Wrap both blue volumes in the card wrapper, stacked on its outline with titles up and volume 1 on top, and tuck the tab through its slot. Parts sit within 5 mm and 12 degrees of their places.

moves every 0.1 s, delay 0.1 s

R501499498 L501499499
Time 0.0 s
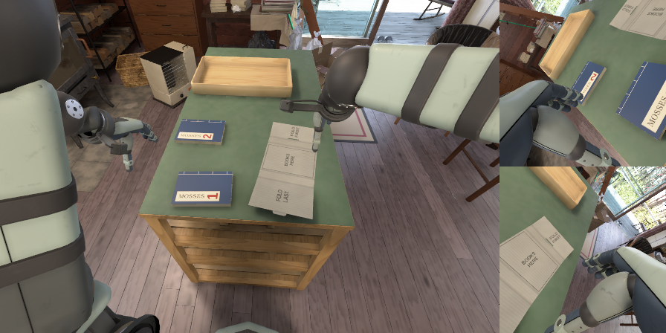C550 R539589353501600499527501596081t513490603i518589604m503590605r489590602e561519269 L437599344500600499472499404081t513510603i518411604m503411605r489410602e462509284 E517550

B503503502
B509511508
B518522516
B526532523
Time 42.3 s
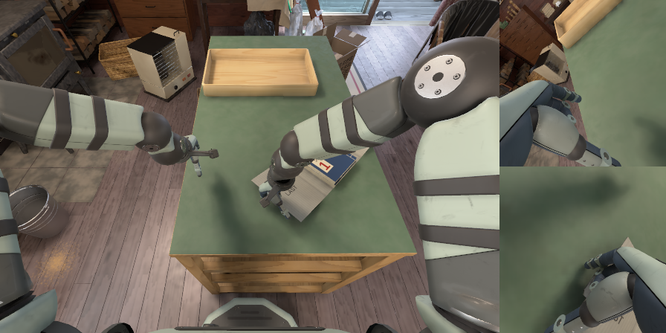C554 R517647323532586462444550566061t513489603i513589604m505537563r492534556e552536301 L463633352514599503519500402061t513510603i513412604m505463563r491467555e421538296 E500554

R492498510
R496497502
R499496497
R500496494
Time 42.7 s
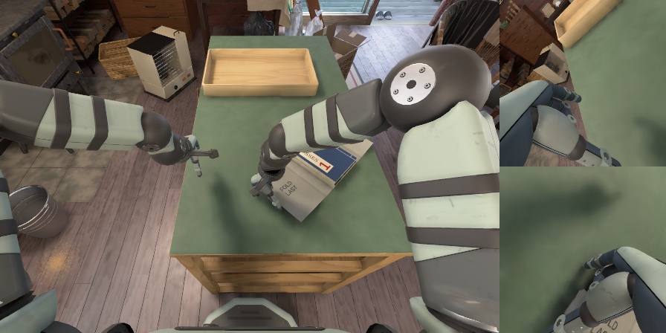C554 R512646328532586462444550566061t513489603i513589604m505537563r492534556e549538302 L463633352514599503519500402061t513510603i513412604m505463563r491467555e421538296 E500554

R501498495
hold
hold
hold
hold
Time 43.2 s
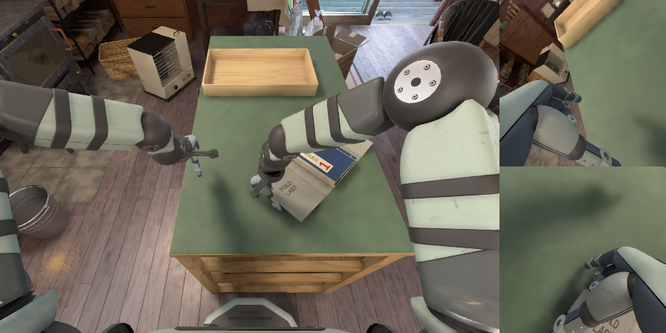C554 R512646326532587462444550566061t513489603i513589604m505537563r492534556e549537302 L463633352514599503519500402061t513510603i513412604m505463563r491467555e421538296 E500554

R501499499
R502500499
R502500499
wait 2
R500492498
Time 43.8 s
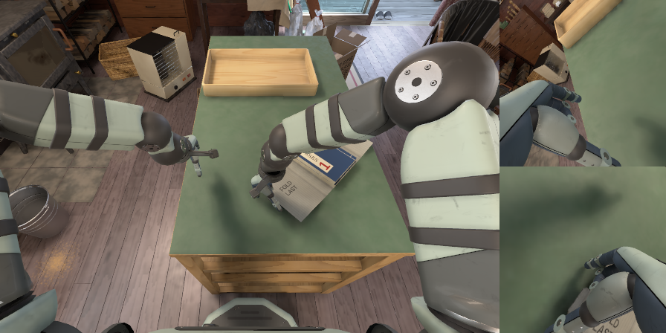C554 R513646326532587462444550566061t513489603i513589604m505537563r492534556e549537302 L463633352514599503519500402061t513510603i513412604m505463563r491467555e421538296 E500554

R500483498
R503472500500501502500
R507465503501502504500
R517466509502505506500
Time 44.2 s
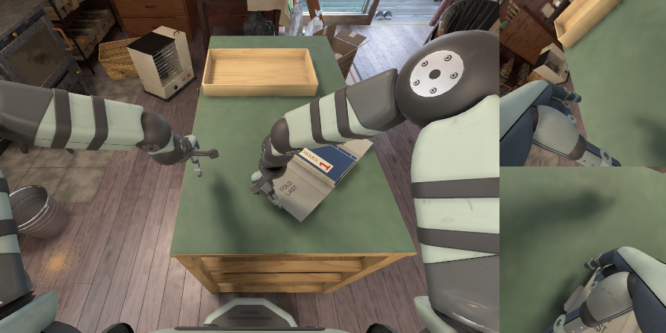C554 R513639326531587462444549567061t513489603i513589604m505537563r492534556e551532299 L463633352514599503519500402061t513510603i513412604m505463563r491467555e421538296 E500554

R527473516502507509500
R534484521503509511500
R537493523503510513500e550510496
R539500523503510514500
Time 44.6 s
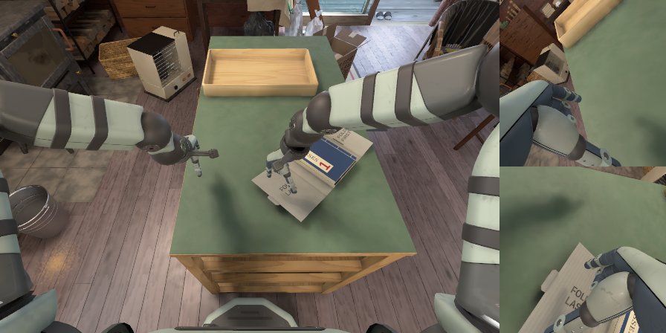C554 R522628333517591462445540573061t513489603i513589604m505537563r492534556e566527295 L463633352514599503519500402061t513510603i513412604m505463563r491467555e421538296 E500554

R539503522504510514500
R538504522504511513500
R538504522504511513500
R537504522504510513500
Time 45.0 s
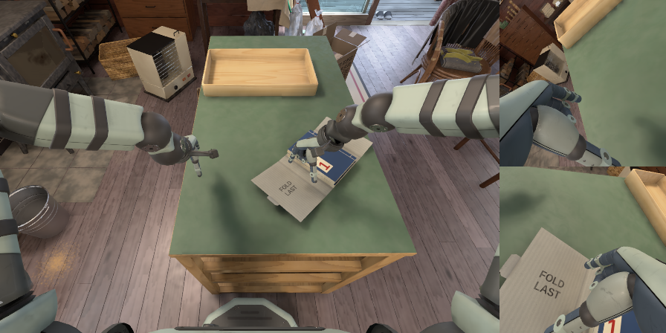C554 R535629342495594466449527582061t513489603i513589604m505537563r492534556e586535292 L463633352513599503519500402061t513510603i513412604m505463563r491467555e420538296 E500554

R537504522504511514500
R538504522504511514500
R538505522504511514500
R536504521504510513500
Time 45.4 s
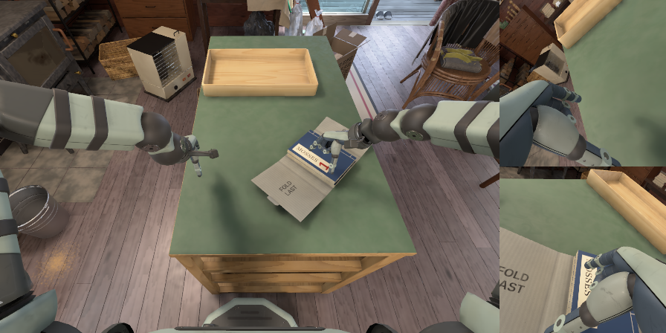C554 R553631354468591474461512591061t513489603i513589604m505537563r492534556e600545288 L463633352513599503519500402061t513510603i513412604m505463563r491467555e420538296 E500554

R533503519504509512500
R525502514503507509500
R515502509502505506500
R507500504
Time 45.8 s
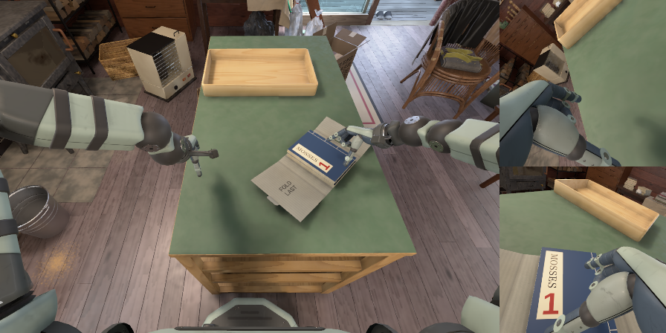C554 R566632363450585484472501596061t513489603i513589604m505537563r492534556e607556285 L463633352513599503519500402061t513510603i513412604m505463563r491467555e420538296 E500554

hold
hold
hold
hold
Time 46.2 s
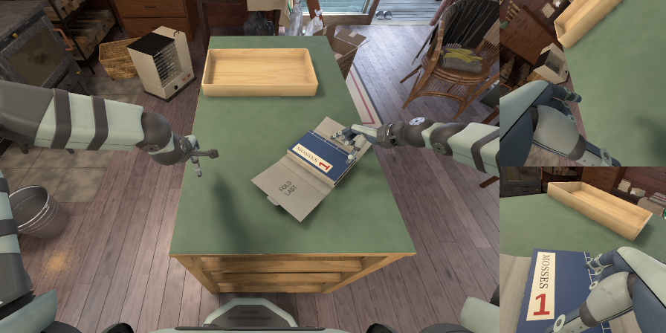C554 R568633364447584486474500596061t513489603i513589604m505537563r492534556e608557285 L463633352513599503519500402061t513510603i513412604m505463563r491467555e420538296 E500554

hold
R498499499
R497499499
R497499499
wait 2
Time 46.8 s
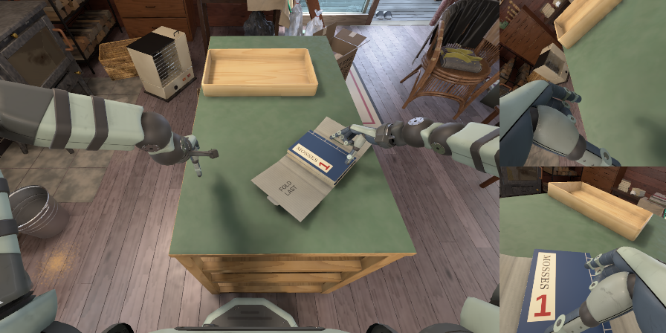C554 R567633364447584486474500596061t513489603i513589604m505537563r492534556e608557285 L463633352513599503519500402061t513510603i513412604m505463563r491467555e420538296 E500554

hold
B500499501
B499495504
B497488508
B495481512
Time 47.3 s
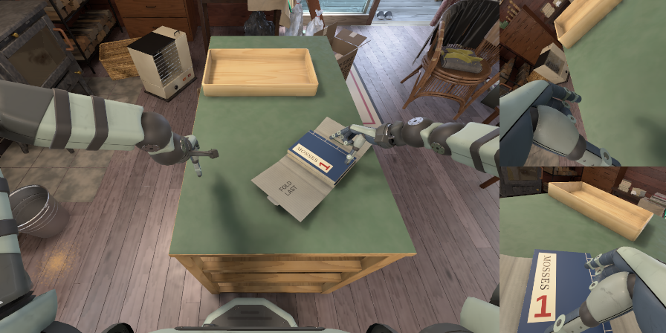C554 R567633364447584486474500596061t513489603i513589604m505537563r492534556e609557286 L463633352513599503519500402061t513510603i513412604m505463563r491467555e421538295 E500554

B494475515
B493470519
B491464523
B490459526
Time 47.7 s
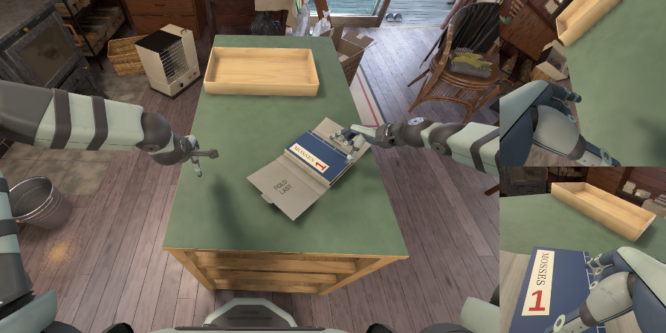C554 R567632364448584486474500596061t513489603i513589604m505537563r492534556e608557285 L463633352514599503519500402061t513510603i513412604m505463563r491467555e420538296 E500554

L500500499 B489454529
B489450532
B488445535
B487442537
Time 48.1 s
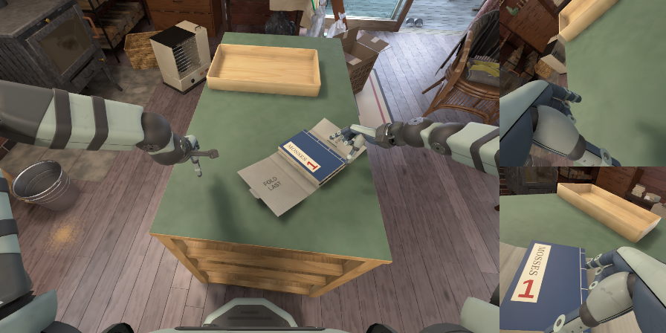C554 R567632364448584486474500596061t513489603i513589604m505537563r492534556e609557285 L463633352514599503519500402061t513510603i513412604m505463563r491467555e421538296 E500554

B486438540
B486436541
B485433542
B485432543
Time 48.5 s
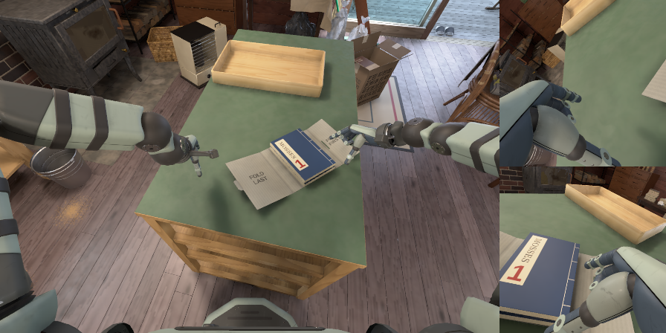C554 R567633365448584486474500596061t513489603i513589604m505537563r492534556e608557286 L463633352514599503519500402061t513510603i513412604m505463563r491467555e420538296 E500554

B485431544
B485431545
B485432544
B485433543
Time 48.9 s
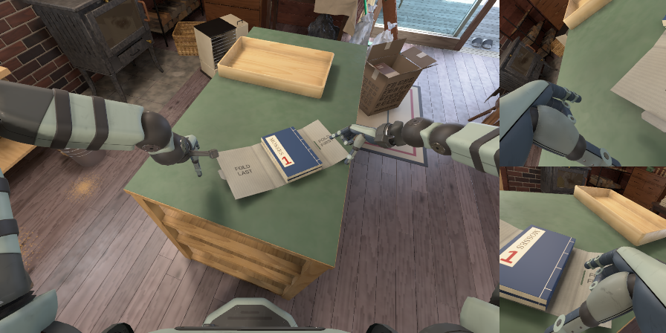C554 R567633365447584486474500596061t513489603i513589604m505537563r492534556e610557287 L463633352513599503519500402061t513510603i513412604m505463563r491467555e422538294 E500554

B486434542
B486436541
B486439539
B487442537
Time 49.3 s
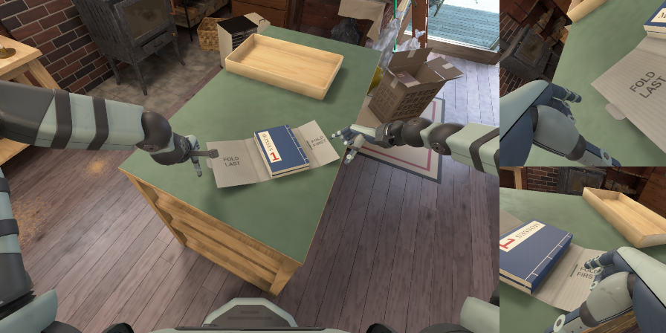C554 R567633365447584486474500596061t513489603i513589604m505537563r492534556e608557286 L463633352513599503519500402061t513510603i513412604m505463563r491467555e420538296 E500554

B488446534
B489450532
B489455529
B490459526
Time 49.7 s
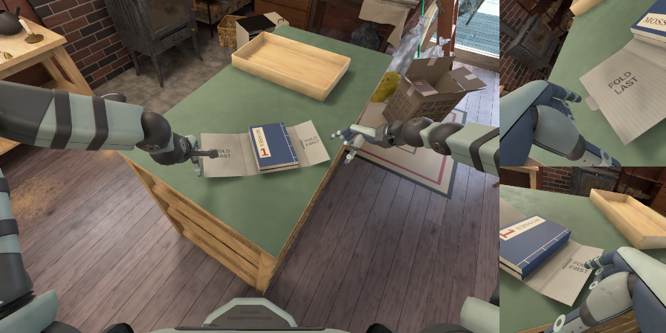C554 R567633365447584486474500596061t513489603i513589604m505537563r492534556e607557286 L462633352513599503519500402061t513510603i513412604m505463563r491467555e419538296 E500554

B491464523
B493471519
B494476516
B496482512
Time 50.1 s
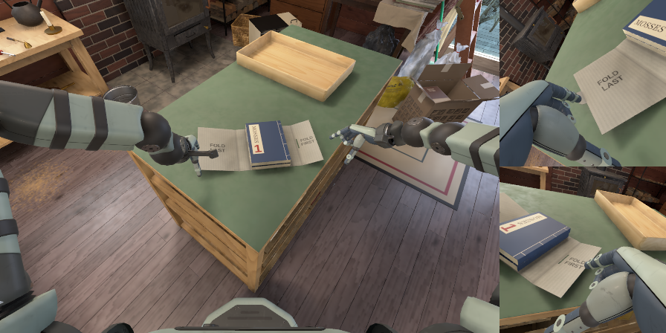C554 R567633365447584486474500596061t513489603i513589604m505537563r492534556e607557286 L462633352513599503519500402061t513510603i513412604m505463563r491467555e419538296 E500554

B497488507
B499495503
hold
hold
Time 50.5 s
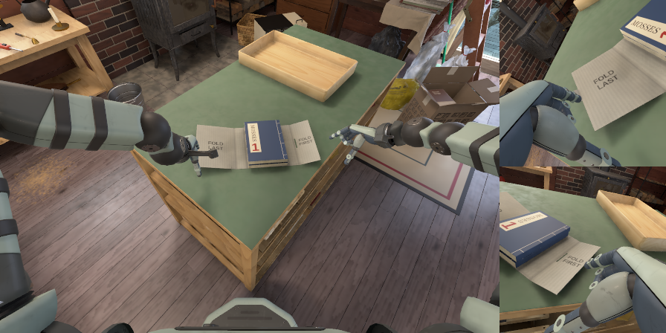C554 R567633365447584486474500596061t513489603i513589604m505537563r492534556e607557286 L462633352513599503519500402061t513510603i513412604m505463563r491467555e419538296 E500554

hold
hold
hold
R500501499 L506500498500500499500
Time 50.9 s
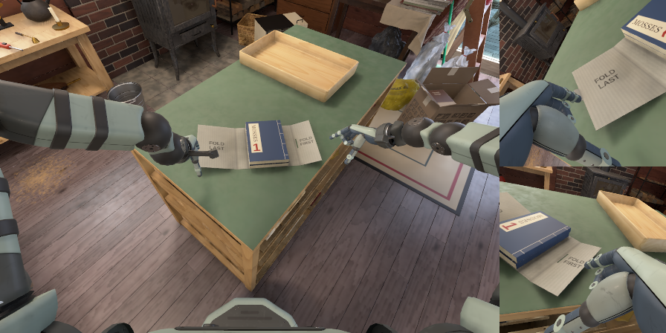C554 R567633364448584486474500596061t513489603i513589604m505537563r492534556e608557285 L463633352514599503519500402061t513510603i513412604m505463563r491467555e420538296 E500554

R498503501 L514501499500501498500
R498506503 L525502499501502497500
R499508504 L535503498501503496500
R500510504 L542503497501503496500
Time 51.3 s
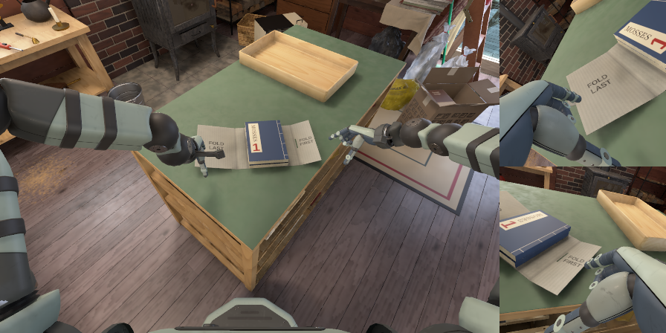C554 R567634365447584486473500596061t513489603i513589604m505537563r492534556e607558287 L469634352516599503518500402061t513510603i513412604m505463563r491467555e424539298 E500554

R499511504 L545504497501503495500
R499511504 L545504498501502495500
R498511504 L545504497500502495500
R498511504 L544504497500503495500
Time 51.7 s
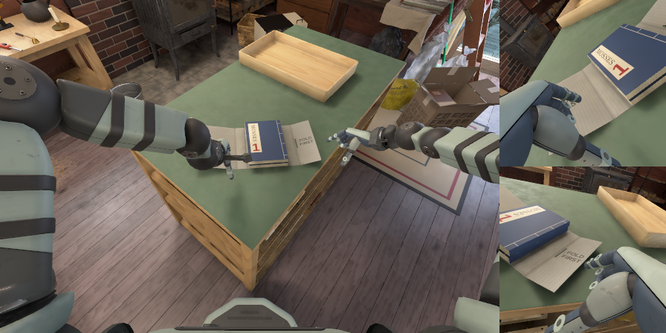C554 R567639368447584486474500596061t513489603i513589604m505537563r492534556e605562289 L488636352522597503514500401061t513510603i513412604m505463563r491467555e435541302 E500554

R499512504 L543506497501503496500e527515508
R499516504 L538511498501502496500
R499521503 L531515498501502497500
R498520501 L521515499
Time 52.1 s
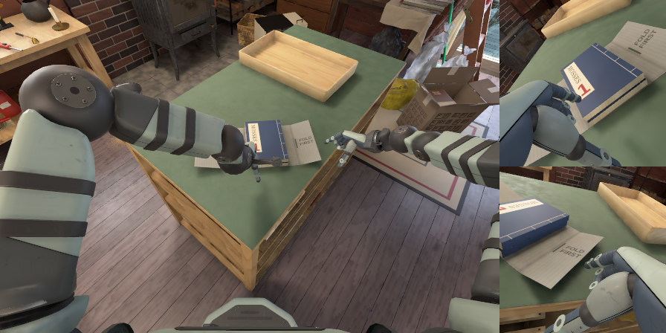C554 R566644370447584486473500596061t513489603i513589604m505537563r492534556e603567292 L505638351528596503511500401061t513510603i513412604m505463563r491467555e447547306 E500554

R498514500 L512513499500501498500
R499507499 L504507498
hold
hold
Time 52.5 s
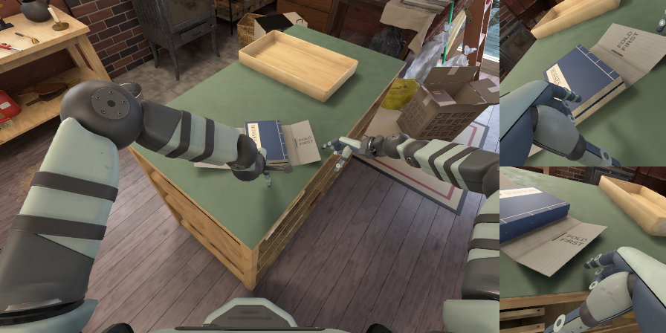C554 R566652370447584486474500596061t513489603i513589604m505537563r492534556e601573294 L513644351531595502509499400061t513510603i513412604m505463563r491467555e452552307 E500554

hold
hold
L499500500
R497499499
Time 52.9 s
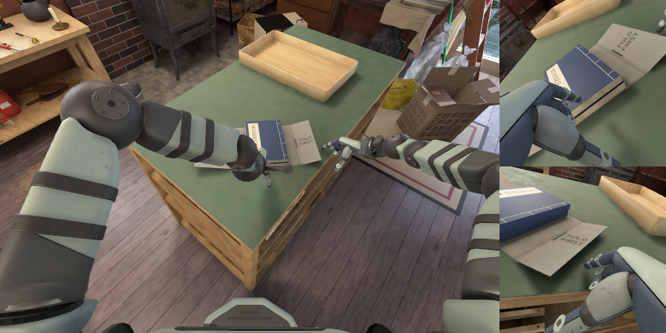C554 R566652371447584486474500596061t513489603i513589604m505537563r492534556e601573294 L513644351531595502509500400061t513510603i513412604m505463563r491467555e452552307 E500554

R493499499
R487497499
R483494499
R481488499
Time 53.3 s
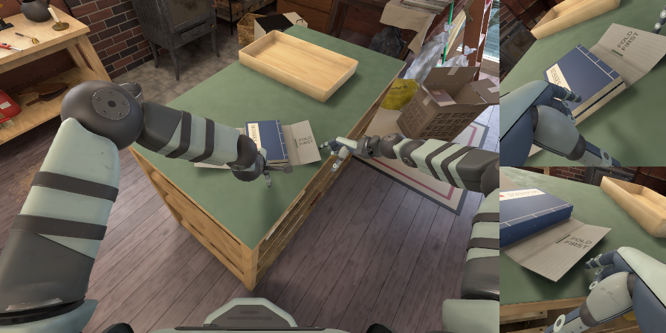C554 R563652371447584486474500596061t513489603i513589604m505537563r492534556e600572294 L513644351531595502509500400061t513510603i513412604m505463563r491467555e452552307 E500554

R481482498500501500500
R480476497
R478473497
R474473497
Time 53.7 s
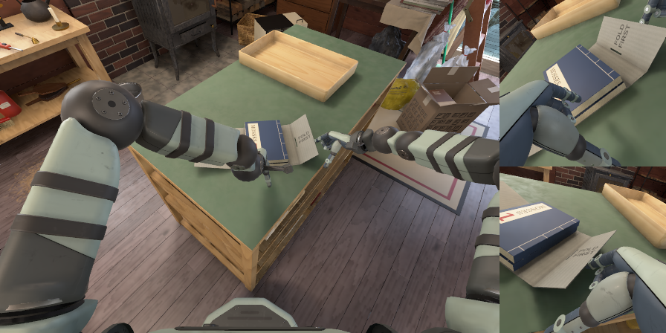C554 R555644370447584486475500597061t513489603i513589604m505537563r492534556e600566294 L513644351531595502509500400061t513510603i513412604m505463563r491467555e452552307 E500554

R472476497
R469481497
R467485497
R467490497
